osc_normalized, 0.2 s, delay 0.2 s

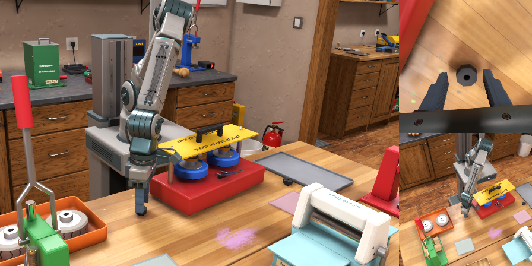R 461 -238 34, 0 -1 -100, 69 -72 1, 47. Base. Camera 1319 -788 599, -72 61 -33, 63 77 7

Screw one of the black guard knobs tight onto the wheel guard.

[-0.004, 0.005, -0.010, 0.000, 0.000, 0.000, 0.14, 0.000, 0.000, 0.000]
